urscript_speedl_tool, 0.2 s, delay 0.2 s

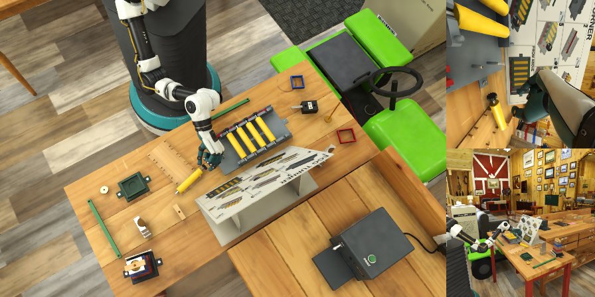R -25 1236 410, -36 71 -60, 86 0 -51, 16, tips 15 25 124, 15 69 125, 7 43 74, -10 40 66, -22 39 60. Base. Camera 1315, 3 93 36, 100 -3 0

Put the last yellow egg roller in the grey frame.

speedl(in_tool([-0.013, -0.020, 0.095, 0.20, -0.01, 0.19]), a=5)
rq_move(214)
set_thumb([0.000, 0.000, 0.000])
set_index([0.000, 0.000, 0.000])
set_middle([0.000, 0.000, 0.000])
set_ring([0.000, 0.000, 0.000])
set_little([0.000, 0.000, 0.000])
set_base([0.000, 0.000, 0.00])
